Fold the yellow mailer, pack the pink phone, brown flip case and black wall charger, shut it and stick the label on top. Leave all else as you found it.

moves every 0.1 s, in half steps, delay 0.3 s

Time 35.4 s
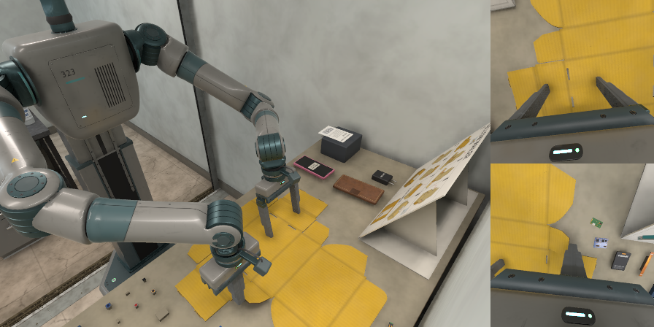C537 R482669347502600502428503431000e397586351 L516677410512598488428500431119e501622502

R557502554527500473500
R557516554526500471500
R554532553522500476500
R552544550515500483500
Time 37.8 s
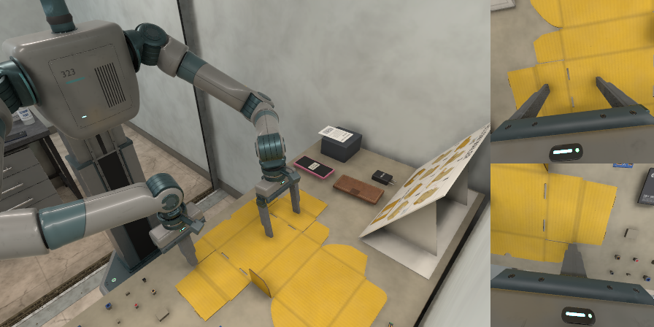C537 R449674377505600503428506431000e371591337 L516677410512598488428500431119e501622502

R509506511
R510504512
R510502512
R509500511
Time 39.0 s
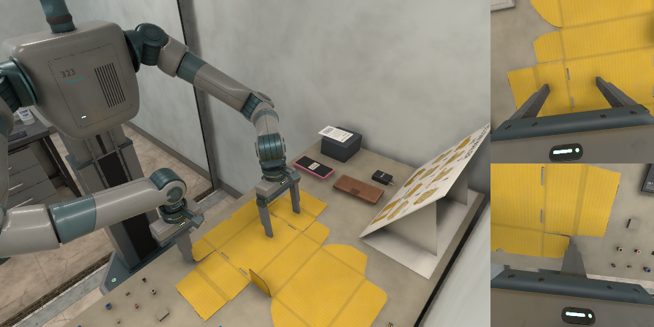C537 R445675381500600499428499431000e375592338 L516677410512599488428500431119e501622502

R532454531515500483500
R540458539522500479500
R549470547524500475500
R555484552527500473500
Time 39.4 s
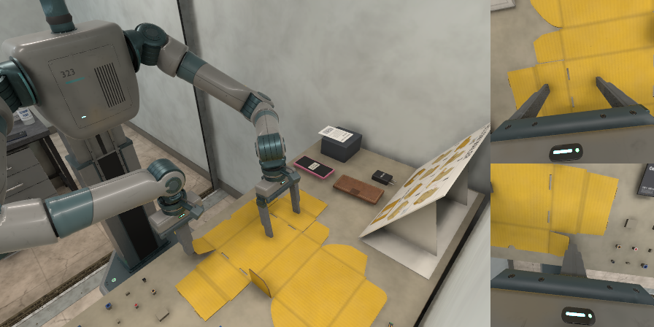C537 R447669383502600501428502431000e375589338 L516677410512598488428500431119e501622502

R557502554526500471500
R557516554526500471500
R554534553522500476500
R553542549517500482500
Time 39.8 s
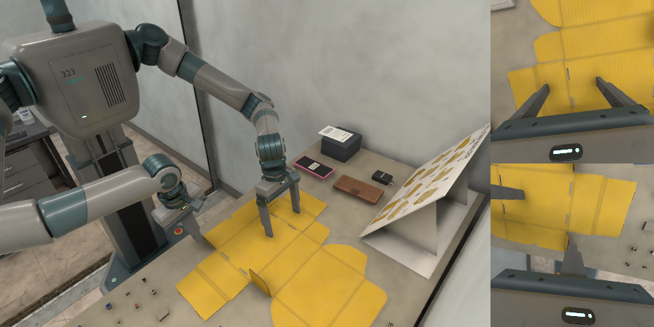C537 R454664390514598513429520432000e373590337 L516677410512598488428500431119e501622502

R544552543
R535556532
R521544522
hold
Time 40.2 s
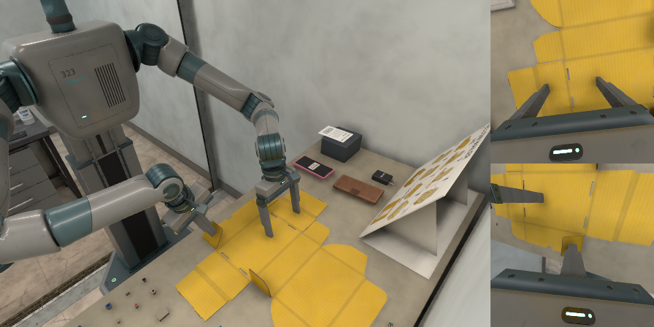C537 R462669398526593524432536436000e372598339 L516677410512598488428500431119e501622502

hold
R501504502
hold
hold
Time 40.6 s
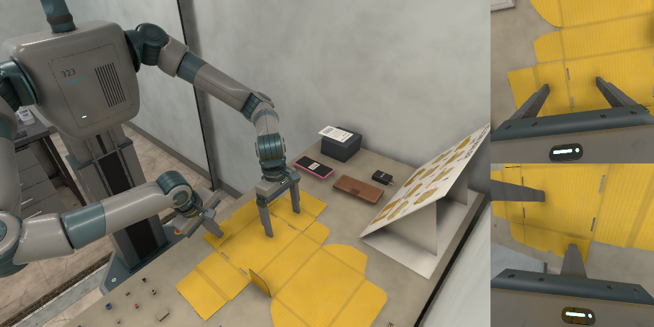C537 R466675401527593525433537436000e374603343 L516677410512598488428500431119e501622502

R519488481493500507500
R536474460484500513520
R556468435476500518500
R563476428474500522540
R562496426472502523540
R558516431472502523540
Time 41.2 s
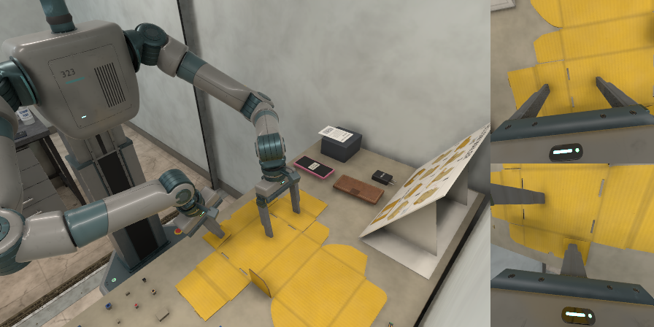C537 R468674400525594523432534435000e378601343 L516677410512598488428500431119e501622502

R550526441471502521540
R540528452473502520540 L497516499
R525532469478500514500 L498500501
R513536484 L507482503500500500460
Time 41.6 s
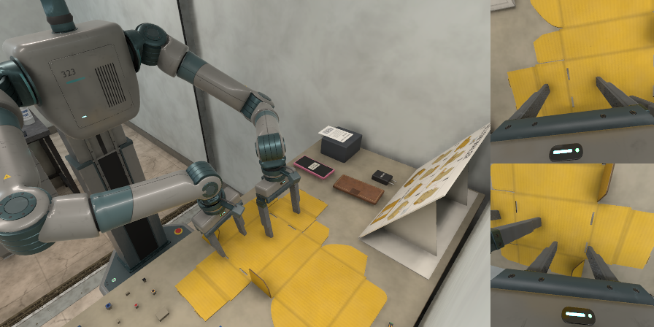C537 R476672390515598511429518432075e391594349 L516677410512598488428500431119e501622502

R503528493 L538468504502500503460
L575460501507500507460
L610468497509500511460
R499520496 L627486496512500511460
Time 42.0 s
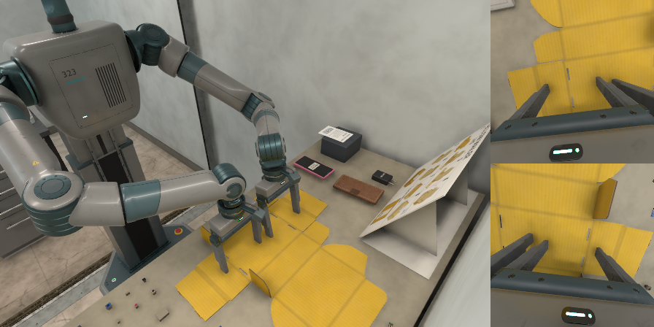C537 R483677383503600497428501431120e402592357 L516677410512599488428500431107e501621502

L630506494512500511460
L619518496512500511500
L589532494511500510500
L558536493509500506500
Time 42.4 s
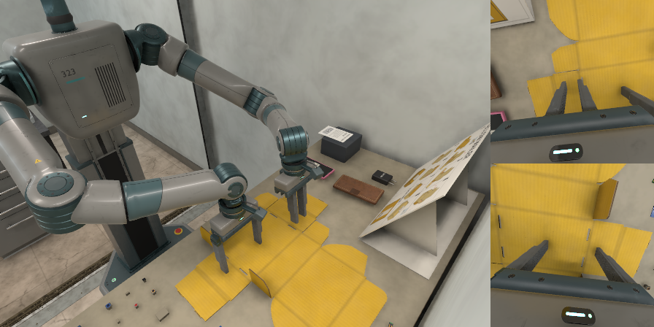C537 R483677383503600497428500431120e402592358 L527672411508599491428500431028e504615497

L526530493507500503500
L507518488
L495508489
L491502489
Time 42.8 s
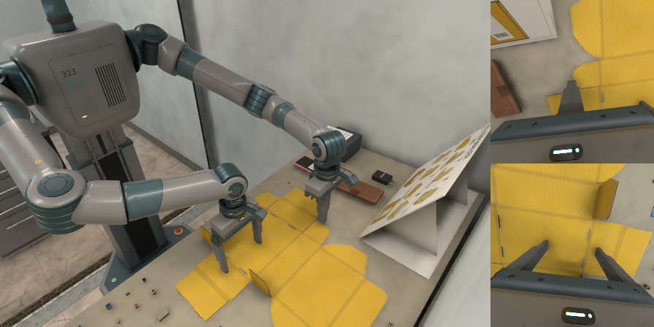C537 R483677383503600497428500431120e402592358 L546676410500600499428499431000e504608485

L491500489
L489498490
L489492490
L491486489
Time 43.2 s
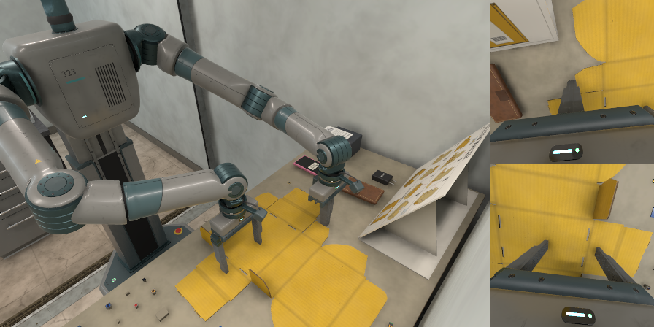C537 R483677383503600497428500431120e402592358 L547678409500600500428500431000e503607481

L489480490
L488474489
L487468487
L485464484
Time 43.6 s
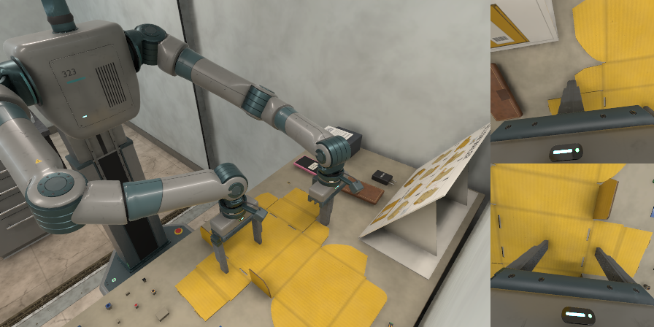C537 R483677383503600497428500431120e402592357 L547677409501600501428501431000e503607481

L479458478493502507500e508482497
L473454473489502512500
L464454466483502518500
L457460459480500520500
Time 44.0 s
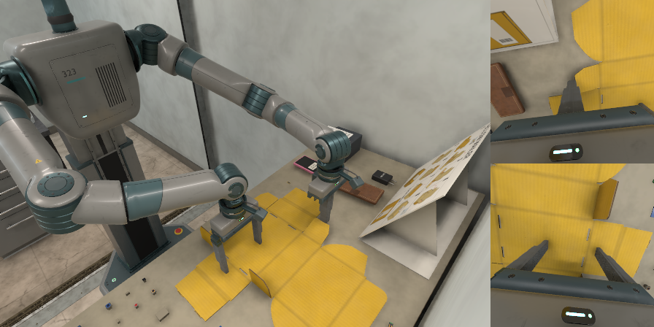C537 R483677383503600497428500431120e402592357 L546673408501600501428502431000e504605481

L448472450476500525500
L442486444474500526500
L442502444473500527500
L441518446474500526500
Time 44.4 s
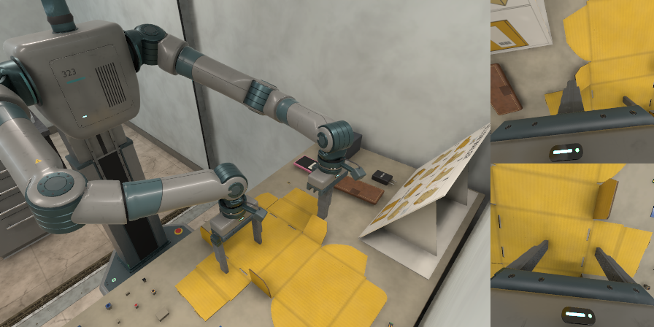C537 R483677383503600497428500431120e402592358 L543665405494600495428492431000e505603482

L443532449479500523500
L446542450485500517500
L454552458490500511500
L464556466
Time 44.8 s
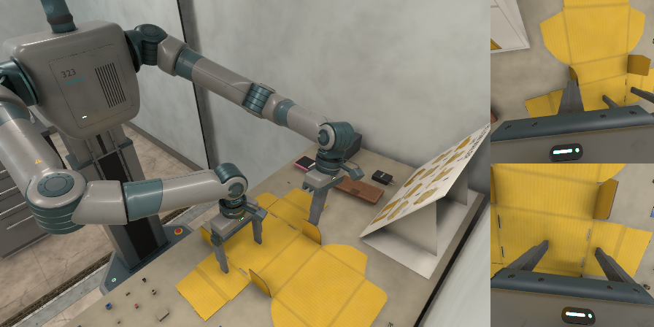C537 R483677383503600497428500431120e402592358 L534665396480596481430473434000e504606481

L478544481
L491524487499500498500
L517496482504500488500
L541474471510498479500
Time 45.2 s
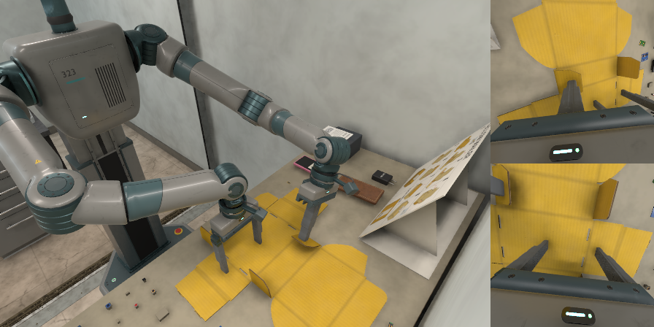C537 R483677383503600497428500431120e402592358 L527672389473593475433463436000e500611478

L561462462512498471500
L573460462514498467500
L580474476515498464500
L579490494515496464500
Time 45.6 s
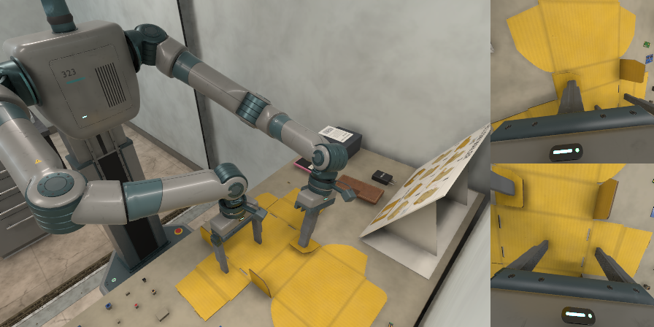C537 R483677383503600497428500431120e402592358 L528674387477594476431466435000e499610475

L556510516515496464500
L526520533514498467500
L503510534510498475500e514524543
L491492527
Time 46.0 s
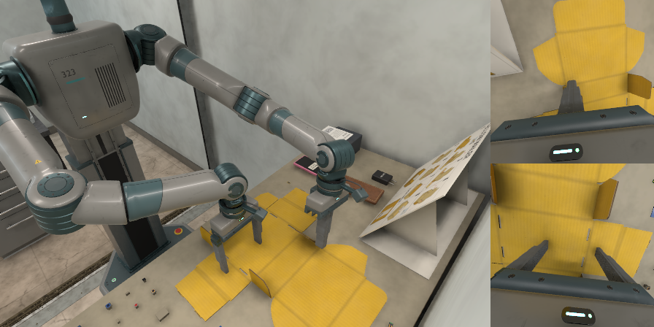C537 R483677383503600497428500431120e402592358 L539669382494598483428484433000e497601465

L486476519499500491500
L482470516496500493500
L477466520494500494500
L473464525493500493500
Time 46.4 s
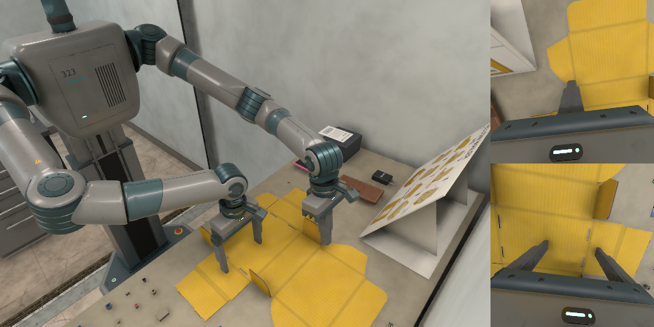C537 R483677383503600497428500431120e402592358 L543671386509599489427499431000e499604470

L466466532491500494500
L459472539490500492500
L453476545490500492500
L449484550491500494500
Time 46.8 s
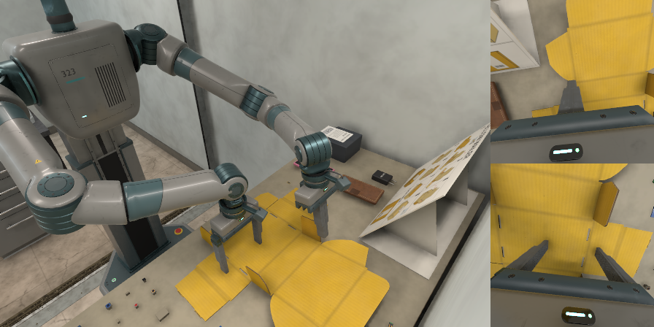C537 R483677383503600497428500431120e402592358 L540665388514598485428500431000e502605478

L446492552493500493500
L444502553493500493500
L447510551494500494500
L453516545494500494500
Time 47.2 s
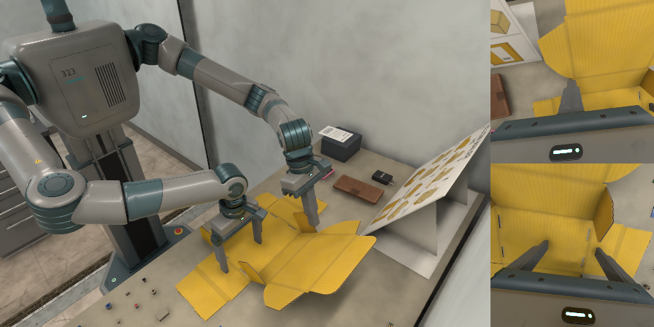C537 R483677383503600497428500431120e402592358 L534659394521596479428500431000e505609491

L464520536
L471520526
L481516515
hold
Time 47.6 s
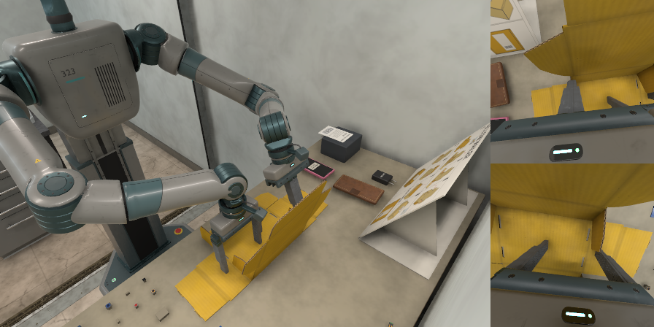C537 R483677383503600497428500431120e402592358 L526659402525593474428500431000e505614502

hold
hold
hold
L517488479
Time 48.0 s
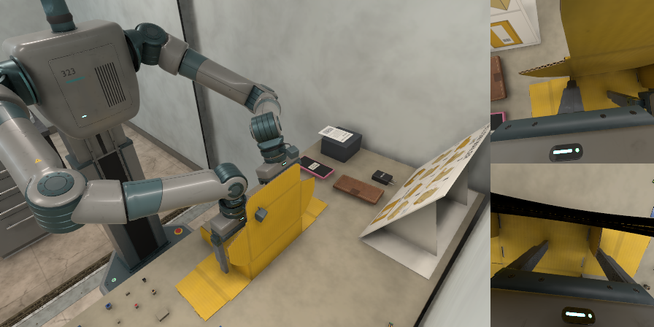C537 R483677383503600497428500431120e402592358 L523660405526593473428500431000e505616506

L536466460
L545450452
L536448467501500502500e514460460
L515464519506500506500
L499486572509500511500
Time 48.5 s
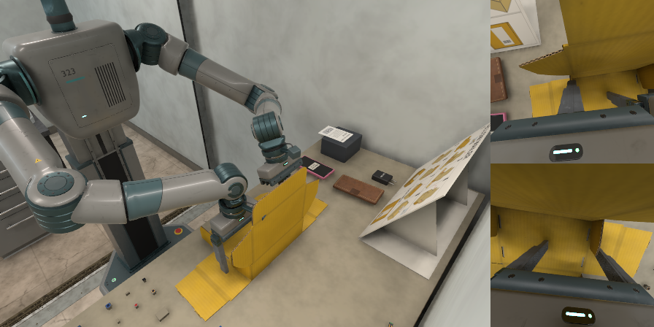C537 R483677383503600497428500431120e402592358 L525659403526593473428500431000e505615503

L481518613514500515500
L468542631516500518500
L456560634519500519500
L451570630519500519500
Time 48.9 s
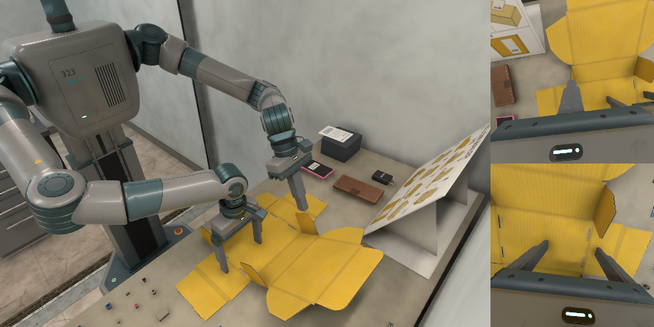C537 R483677383503600497428500431120e402592358 L529653403524594476428500431000e508610501

L448576625519500519500
L448574618519500519500
L453568607519500519500
L457562592519500519500
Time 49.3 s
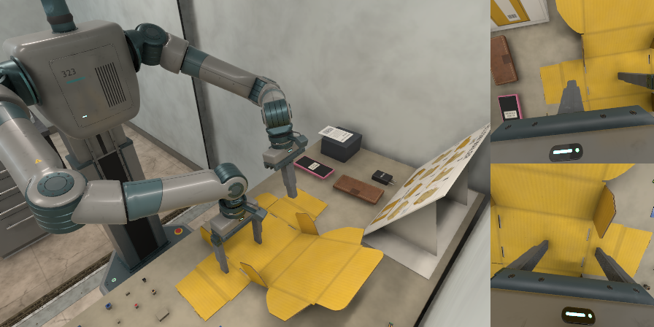C537 R483677383503600497428500431120e402592358 L523660424515598484428500431000e508613516

L467558567517500515500
L476552540515500512500
L481536515
L486520500
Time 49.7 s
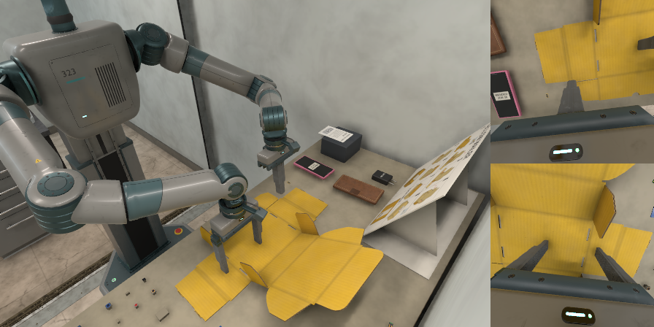C537 R483677383503600497428500431120e402592358 L516670439507600493428500431000e506616529

L486508493e501500490
L489502490
L489500490
L492498491
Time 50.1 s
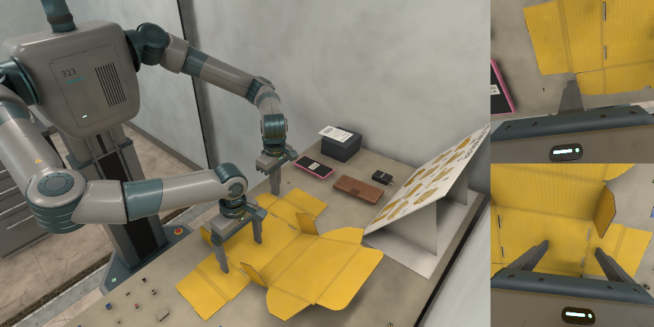C537 R483677383503600497428500431120e402592358 L513678446500600500428500431000e504618530

L492492491
L493486493
L492480491
L492474491
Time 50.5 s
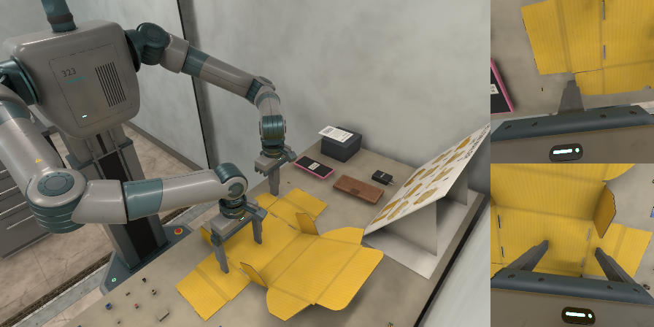C537 R483677383503600497428500431120e402592358 L512678446501600501428501431000e505617529

L488468489
L486462485497502502500
L481458481493502507500
L475454476489502512500
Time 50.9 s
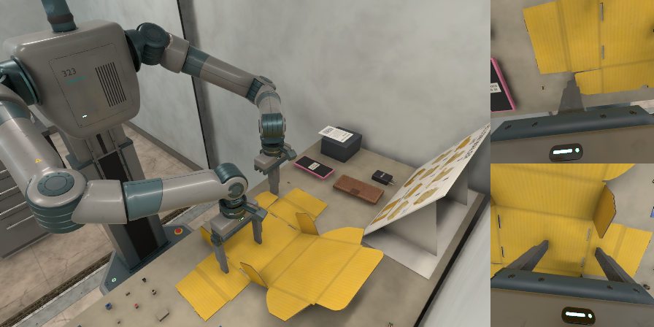C537 R483677383503600497428500431120e402592358 L511676445501600501428502431000e505617528

L466454467485500517500
L458458461480500520500
L449470452476500525500
L443486446474500526500
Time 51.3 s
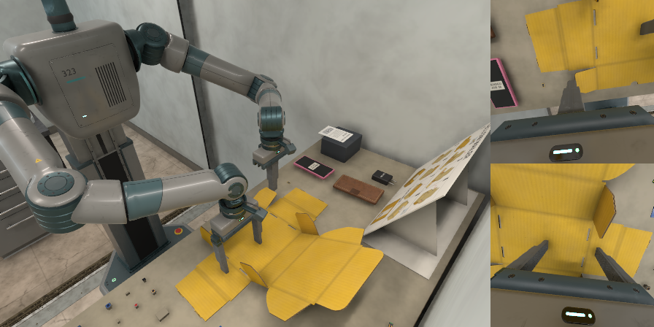C537 R483677383503600497428500431120e402592358 L510669444499600499428499431000e506615528

L445502445473500527500
R499520496 L443518446474500526500
L445532448478500524500
L446542450483500518500
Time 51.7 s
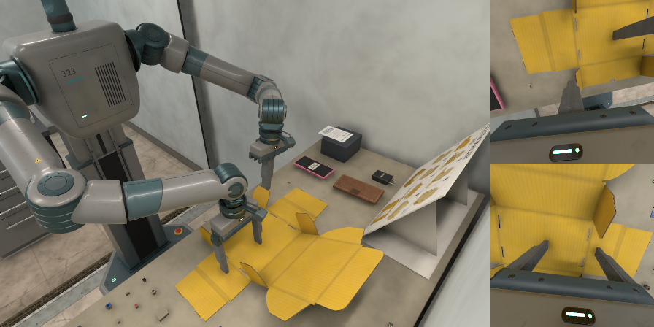C537 R483677383503600497428500431120e402592358 L503664437487598488429483432000e506616528

L454552456
L464556466
L479544478
L486522493
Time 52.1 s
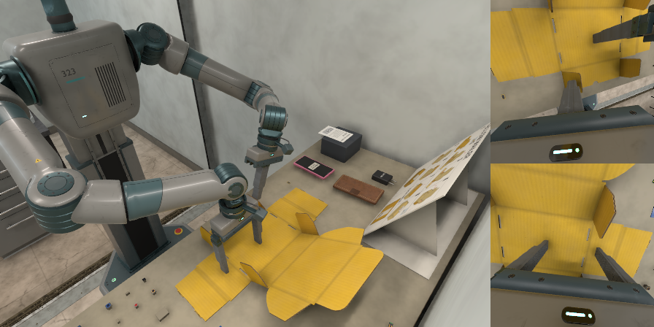C537 R483677383503600497428500431120e402592358 L494668429475594476432465435000e502622527

L484494515505500490500
L476472540511500481500
L467458560515498471500
L468456571516498470500
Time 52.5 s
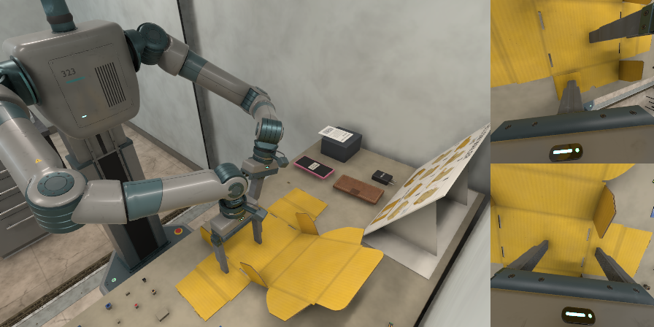C537 R483677383503600497428500431120e402592358 L490675425473593474433463436000e499626525

L478468579518498469500
L494486578518498469500
L516506554518498469500
L533516521516498470500
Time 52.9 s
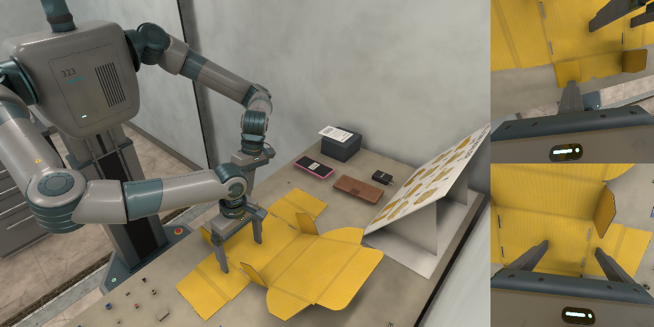C537 R483677383503600497428500431120e402592358 L486670433485597480430475434000e501624528

L534506497513500480500
L526488485e519478466
L521472481502500496500e527462475
L519466481498500501500e526458485
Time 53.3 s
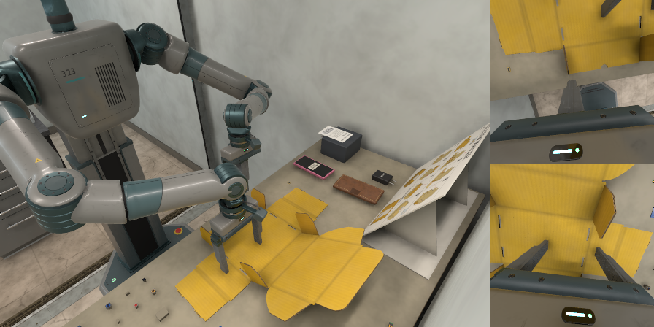C537 R483677383503600497428500431120e402592358 L487669442502599489428493431000e502622530

L524462475496500505500
L527462468494500506500
L535462458493500507500
L541468449493500507500
